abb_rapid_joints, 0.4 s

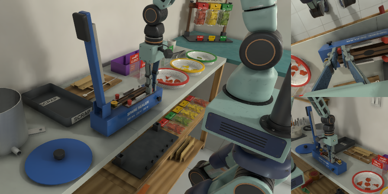R joints -8 19 -5 133 -3 29 8, 374 7 879, 0 -5 -100, 5 100 -5, 14. Torso joints 345. Base. Camera -65 735 1307, 47 -74 -49, -82 -57 7
MoveAbsJ [-7.9,18.7,-4.9,132.7,-2.6,29.0,8.3], vmax, fine, tool0;
g_MoveTo 13.8;
Set_torso [344.9];
Set_base [0.0,0.0,0.0];

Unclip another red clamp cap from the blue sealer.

MoveAbsJ [-3.2,16.4,-2.5,132.6,1.5,30.8,2.3], vmax, fine, tool0;
g_MoveTo 7.9;
Set_base [-0.1,-0.1,0.0];
